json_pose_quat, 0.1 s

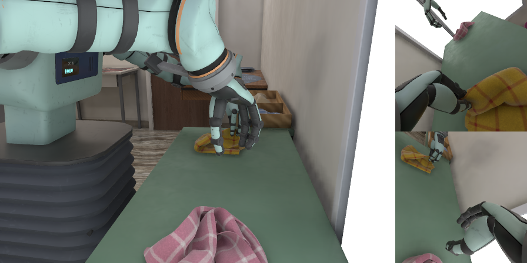R 474 -226 142, -1 0 -100, 70 71 -1, 39, tips 13 14 105, 18 65 105, 4 65 105. L 465 135 52, 0 0 -100, -35 94 0, 0, tips 13 -31 105, 19 -40 105, 3 -39 106. Base. Camera 489 -668 297, -15 95 -29, 99 15 -1
{"right": {"position": [0.474, -0.226, 0.142], "rotation": [0.003, -0.378, -0.926, 0.002], "gripper": 0.039, "thumb": [0.013, 0.014, 0.105], "index": [0.018, 0.065, 0.105], "middle": [0.004, 0.065, 0.105]}, "left": {"position": [0.465, 0.135, 0.052], "rotation": [0.001, 0.178, -0.984, 0.001], "gripper": 0.000, "thumb": [0.013, -0.031, 0.105], "index": [0.019, -0.040, 0.105], "middle": [0.003, -0.039, 0.106]}, "base": [0.000, 0.000, 0.000]}

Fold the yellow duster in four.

{"right": {"thumb": [0.012, 0.013, 0.105], "middle": [0.004, 0.066, 0.105]}, "left": {"position": [0.457, 0.124, 0.054], "rotation": [0.001, 0.135, -0.991, -0.004], "thumb": [0.014, -0.043, 0.101], "index": [0.017, -0.034, 0.102], "middle": [0.004, -0.035, 0.104]}}
